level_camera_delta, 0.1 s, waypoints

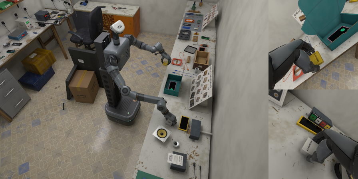R 275 1435 829, 0 100 1, 85 1 -52, 50, tips 17 12 124, 26 78 125, 6 78 125, -15 79 121. L 295 1299 1500, 0 100 1, -92 -1 39, 46, tips 17 -15 124, 26 -77 125, 6 -78 125, -15 -77 121. Base. Camera 2260, -4 76 65, 100 5 0

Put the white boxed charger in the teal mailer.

R500488500500502500485t500511499i500494500m500496499r500499500 L500500501499500500486t500490499i500505500m500503499r499501500 B500500500
